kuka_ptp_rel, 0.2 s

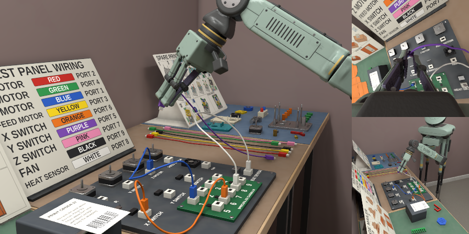R joints -42 96 59 85 -81 -88 24, 882 -32 1058, 53 -22 -82, -80 -45 -39, 13. Torso joints 600. Base. Camera 1065 800 1199, -23 -95 -22, -97 23 0

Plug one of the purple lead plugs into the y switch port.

PTP_REL {A1 -3.94, A2 -1.85, A3 -1.00, A4 0.04, A5 0.37, A6 0.10, A7 -10.64}
GRIP(6.2)
